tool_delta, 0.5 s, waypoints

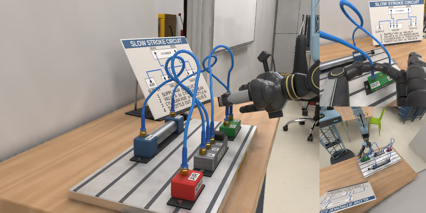R 183 203 870, -69 33 65, 71 10 70, 0, tips 0 -12 157, 30 106 172, 0 8 160, -30 95 176. Base. Camera 319, 0 24 97, 100 0 0

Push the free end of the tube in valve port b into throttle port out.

R490501503500500500501t500514491i500502498m500477484r500500500 B500500500
